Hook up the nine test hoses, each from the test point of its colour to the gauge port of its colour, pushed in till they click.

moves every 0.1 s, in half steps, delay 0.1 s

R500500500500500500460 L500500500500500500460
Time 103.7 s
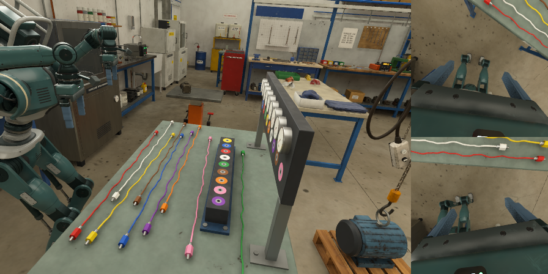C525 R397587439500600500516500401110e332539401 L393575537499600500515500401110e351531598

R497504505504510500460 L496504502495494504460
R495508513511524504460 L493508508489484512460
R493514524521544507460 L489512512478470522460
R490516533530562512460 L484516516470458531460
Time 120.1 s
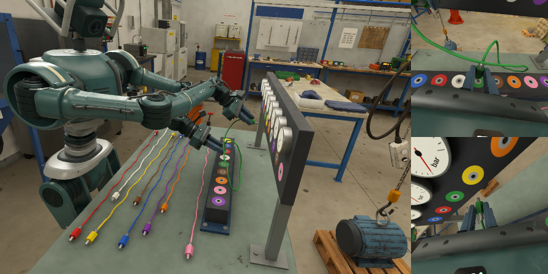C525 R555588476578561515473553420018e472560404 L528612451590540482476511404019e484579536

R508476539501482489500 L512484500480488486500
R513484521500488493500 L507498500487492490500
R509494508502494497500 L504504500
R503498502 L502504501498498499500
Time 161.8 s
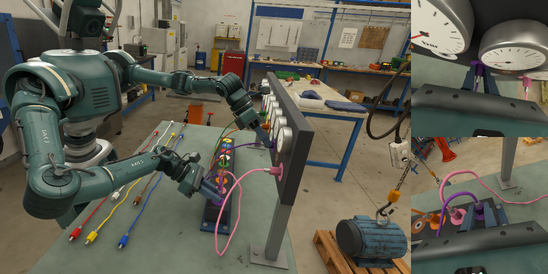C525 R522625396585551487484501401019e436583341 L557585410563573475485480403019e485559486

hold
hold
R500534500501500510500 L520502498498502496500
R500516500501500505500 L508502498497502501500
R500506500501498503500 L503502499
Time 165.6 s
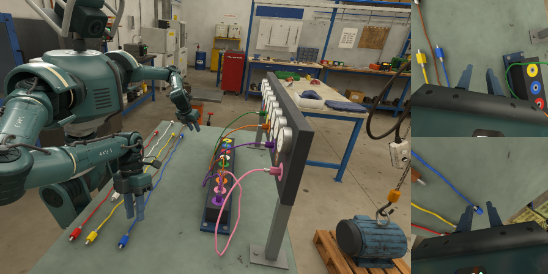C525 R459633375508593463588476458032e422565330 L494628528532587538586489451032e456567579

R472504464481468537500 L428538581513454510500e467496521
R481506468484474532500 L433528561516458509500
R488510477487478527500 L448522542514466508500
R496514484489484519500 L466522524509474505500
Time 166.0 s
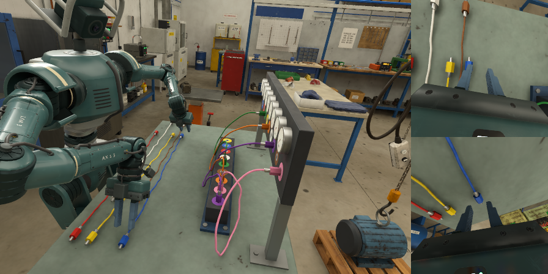C525 R454634368494588453598495479032e424565330 L481635542514584553598498478032e451568582

R499518490491490511500 L481520512505482503500
L493512505503492502500
R501506498499498502500
hold
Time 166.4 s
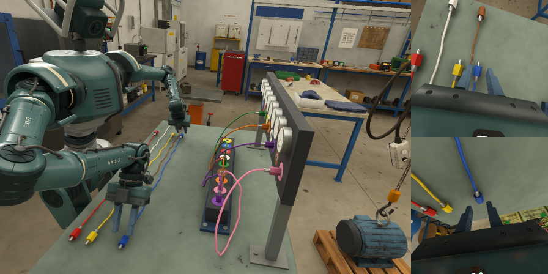C525 R454636367492586449599500484032e426566331 L478637544508582556599500486032e452569581

hold
hold
hold
L503500499
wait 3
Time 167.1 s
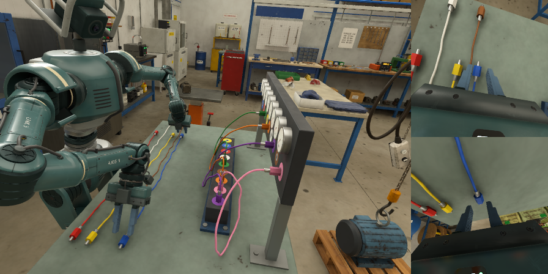C525 R454636367492586449599500484032e426566331 L479637544508582556599500486032e452569581

R501514498500496500500e505498503 L500514500
R502530497500494500500 L501528498
R503532499 L501532498502500501500
R500528500500498500500 L500528500
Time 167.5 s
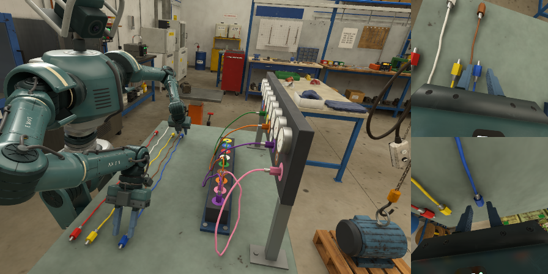C525 R454639367493586449599500486032e427566332 L479640544508582556599500486032e452570580

R500520500 L500518500
R500512500 L500510500
hold
hold
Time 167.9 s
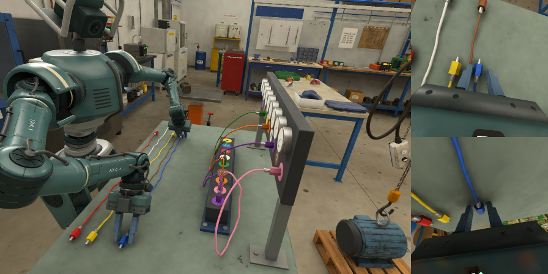C525 R454644367493586449599500487032e428568333 L479644543508581557599500486032e454572579

R500500500500500500468 L500508500497500501468
hold
hold
hold
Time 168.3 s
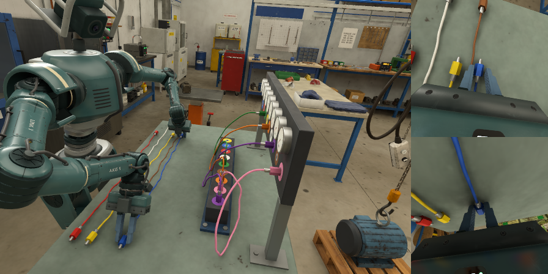C525 R454644366493586449599500487020e428568332 L478644543507582557599502486021e454572579

R503496502 L506502501
R509476512504502498500 L512482502499504497500
R519452527507504492500 L524454507499508497500
R535434555512510486500 L542428510498516499500
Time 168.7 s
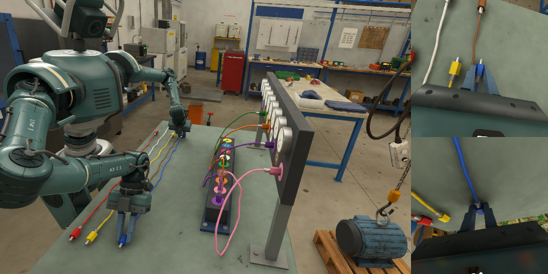C525 R455642367494586450599499486019e428567332 L479643544508582557599501485019e453572579

R548428581518516480500 L557418514497522501500
R557432597520518477500 L565422514499526502500
R558442604523518476500e561484537 L566430510499528502500
R557448609525516477500e563484543 L562438505500528500500
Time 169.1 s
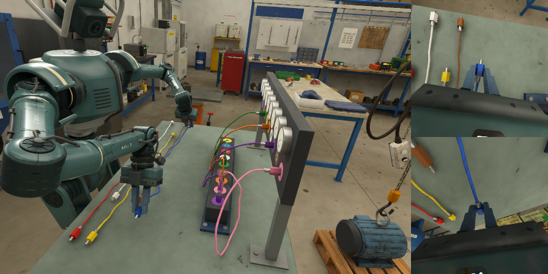C525 R465628382501592460596488476019e436564336 L490627546516583554596501470019e450565583

R555452612525516477500e563490550 L559444502500528500500
R551460617525516477500e565494560 L555450497500528500500
R547466619525514477500 L552454490497528501500e505484499
R546468621524514479500 L548458488497528501500
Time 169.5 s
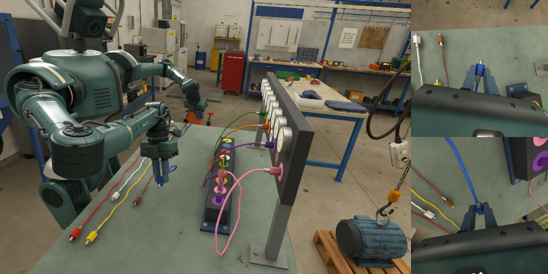C525 R478617409515596477588476460019e453561351 L504614546527583548586501449019e450560583

R544474624524514479500 L547460486500528500500
R541480625523512481500 L544466484500528500500
R540484627523512481500 L543470481500528500500
R540488627523512481500 L543470481498528499500
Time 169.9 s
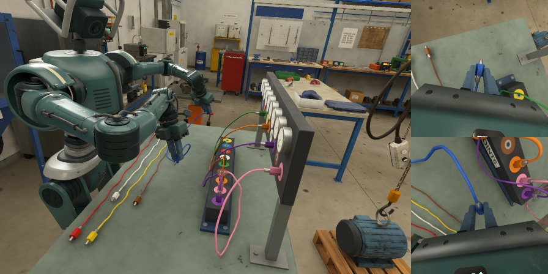C525 R486612432526596489581472449019e462562364 L513606543535584542576502435019e451559582

R538492628523514481500 L541472480498528499500
R539494626523514481500 L542474478500528500500
R541496625524514479500e520508594 L545474477500528500500
R546498625526516478500e513510595 L549472475500530500500
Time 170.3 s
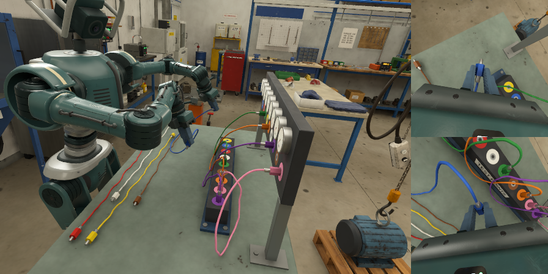C525 R494610459539592501571471436019e470565384 L522601539542584534561501420019e454558581

R551500621527518476500e506514591 L553472472498532499500
R558500612530522476500e500518585 L558472471498536499500
R566500598532524472500 L564468470499540497500
R574502572533526471500 L566468469501542498500
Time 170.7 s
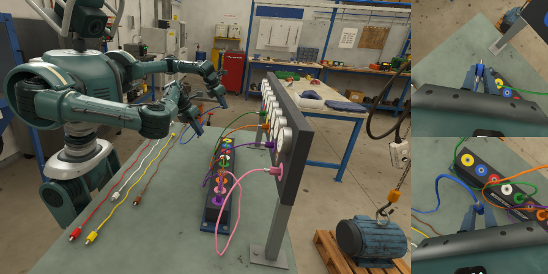C525 R505610485554584511556474422019e472567404 L533595533549585522540501408019e458556578

R579504547533528471500 L567472467501542498500
R584504518532528472500 L568474470500542496500
R584508498531528474500 L567476472500540496500
R576514484527524476500e495524497 L560482476500536496500
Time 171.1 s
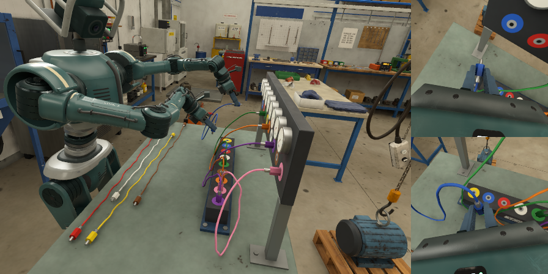C525 R521610497572567517535486407019e470573414 L548589527554584506510500401019e464555574

R561518477521520480500 L553486480499530497500
R541522480516514484500 L543492485499522497500e521492480
R524524486510510490500 L534496489499514497500
R511516493 L519496495
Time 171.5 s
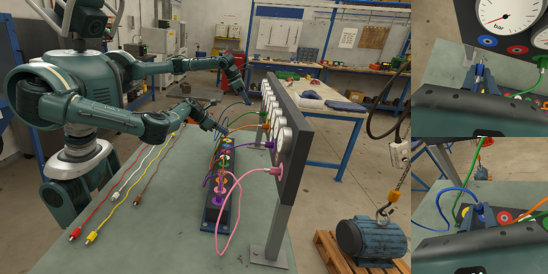C525 R534613494583553515519498402019e468578413 L559586522556583493488500401019e469554569

R504506498501502498500 L507498500500502500500
hold
L500500500
hold
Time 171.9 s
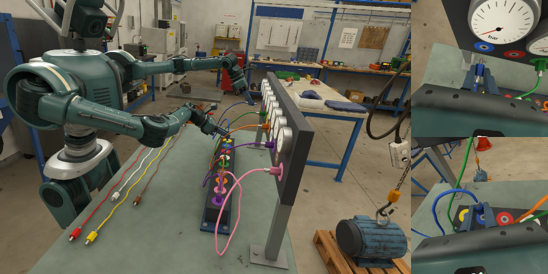C525 R535616493585551514517500401019e468580414 L562585522556582491485500401019e470554568

hold
hold
L497502501
hold
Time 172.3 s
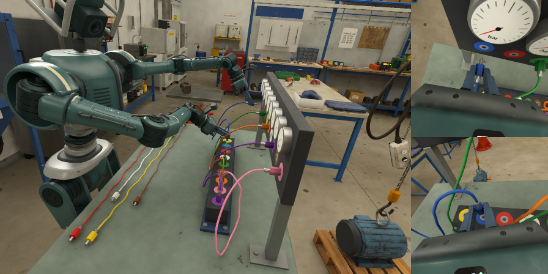C525 R535616493585551514516500401019e468580414 L562586521556582491485500401019e470554568

L500500500
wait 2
R500506500 L507494500
R500514500501500498500 L515490497
R500522500 L524492495
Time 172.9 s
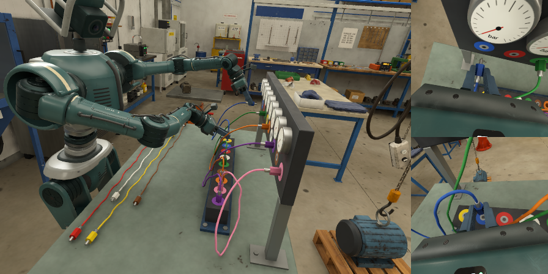C525 R535616493585551514516500401019e468580414 L562585521556582491485500401019e470554567

R498524499 L527498497
R497520501 L523500497
R499514502 L517500498
R500514500 L514500499
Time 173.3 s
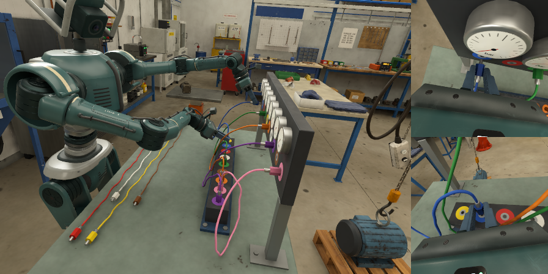C525 R535621493585550514516500401019e467583414 L568584520556583491485500401019e474553563

R500518500 L517500498
R502528501498500503500 L524500495499500497500
R502542501498500508500 L531500495500500493500
R502552501498500512500 L537502496499500490500
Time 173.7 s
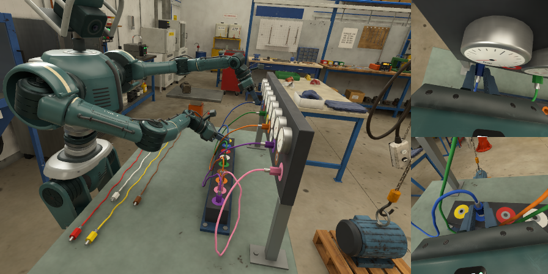C525 R535624493586550514516499401019e466584415 L571584520556583491485500401019e476554560

R502558501498498515500e495510509 L540502495499500490500
R502560501 L540502495
hold
hold
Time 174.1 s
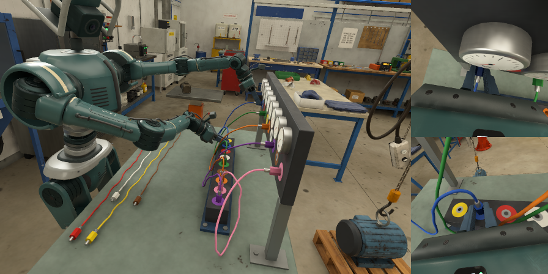C525 R535625493585550514516499401019e465585416 L571584520556582492485501401019e477554559

hold
hold
R500532500499500509500 L518500497499500495500
R500514500500500504500 L508500498498500499500
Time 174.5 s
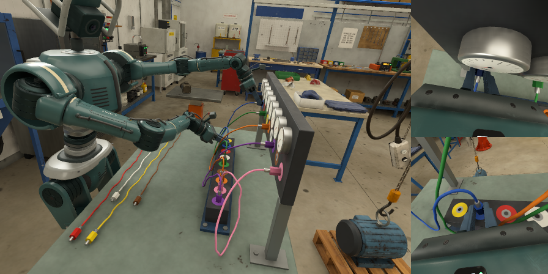C525 R535625493585550514516499401019e466585416 L572584520557582492485501401019e477554558

R500506500501500503500 L501500498
R500498500 L497500501498500499500
R500496500500500500500 L496500500
hold
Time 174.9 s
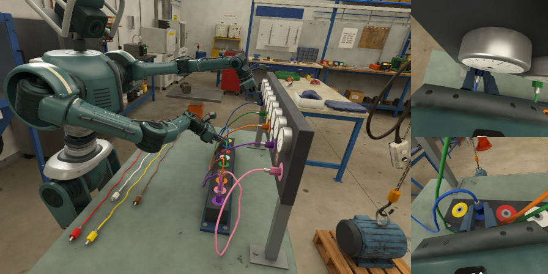C525 R535625493585551514516500401019e466585415 L572584520557582491485500401019e476554560

hold
hold
L498498499
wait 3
L497498501
R498496499500500500513 L497498501500500500513
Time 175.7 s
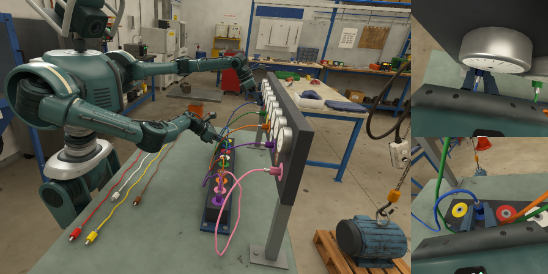C525 R535625493585551514516500401019e466585415 L572584520557582491485500401019e476554560

hold
hold
hold
R487496502 L489494503502502501500
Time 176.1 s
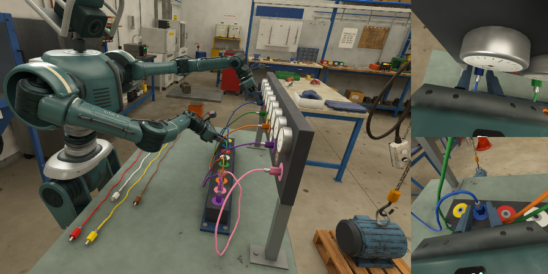C525 R535624493585551514516500401032e466584415 L572584520557582491485500401032e476554560

R462480506502502501500 L467476506502506504500
R432462514507508504500 L435470509508514507500
R407452525513520510500e496498523 L406482515516526512500
R398454513514532512500e492502534 L395504518523536516500
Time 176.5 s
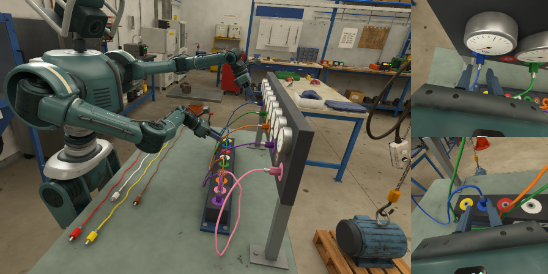C525 R525619495585552512512503401032e466585414 L562580522553584491478503403032e473552564

R396462480512542511500e491508527 L395524518526540519500
R404480434507548511500e492518507 L404540514528540520500
R419494396501550510500e493526480 L416546510526536519500
R438508379499546509500e512490459 L429546508522532517500
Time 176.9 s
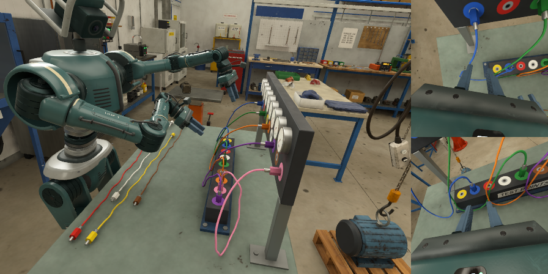C525 R503612484580559488478510403032e464588416 L539586525538592495448517416032e462553575

R455518382501540510500e537424443 L443542507520526514500
R470522379502536508500e539400439 L453540505518524513500
R479530371502534508500e522434425 L456542505518524513500
R485538369504532509500e508464413 L456542505516524512500
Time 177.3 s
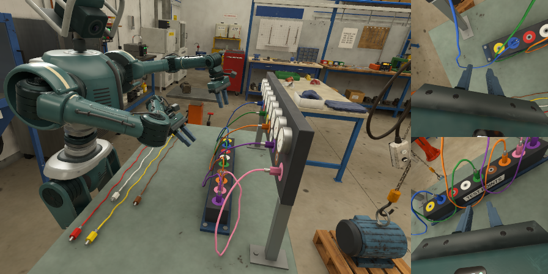C525 R495615462573562471456510411032e470576407 L529593527530595501433522429032e459554577

R491538387506526510500e502468420 L461538503515520511500
R496530415505520507500e501464438 L472528505511514509500
R499518453502512504500e500478468 L486514504
L496504500502502501500
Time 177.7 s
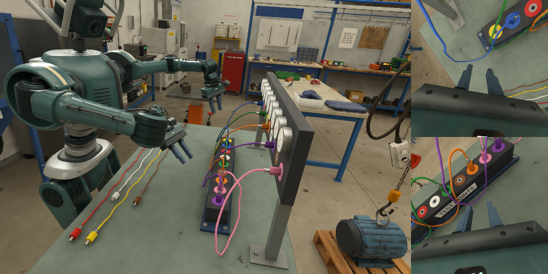C525 R493622441564567462441510420032e471568391 L522600528524597506423523440032e457555578

L500500500
hold
hold
B499503500
B497508500
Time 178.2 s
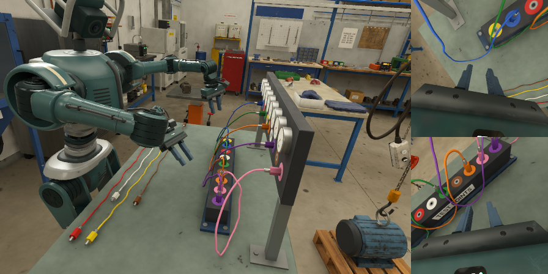C525 R494622440563567461441510420032e471567390 L522601528524597507423523441032e457555579

B495515500
B493520501
B492525501
B490528501
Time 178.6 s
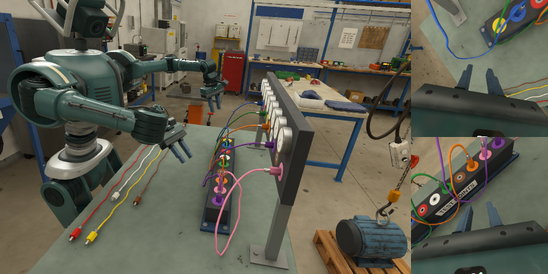C525 R492622448563567462441510420032e469567399 L520601535524597507423523441032e456555587

B489532501
B488534502
B488536502
R500500500 B487537502
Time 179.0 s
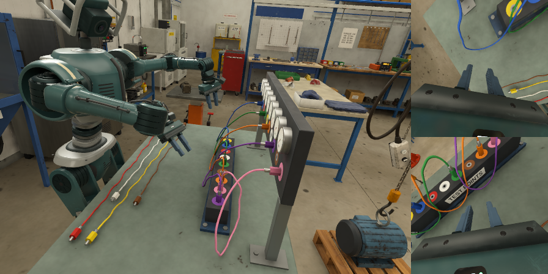C525 R490622460563567462441510420032e468567410 L518600547524597507423523440032e453555598

B487537501
B488536501
B489533501
B489530502
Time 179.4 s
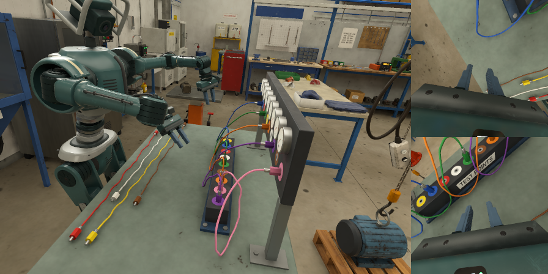C525 R487622477564567462441510420032e465567426 L515600565524597507423523440032e450555615

B490527502
B492523501
B494517500
B496512500
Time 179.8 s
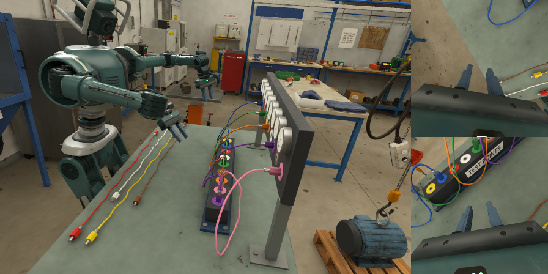C525 R485622490564567462442510419032e463567439 L512600578524597507424523440032e447555627

B498506501
hold
hold
hold
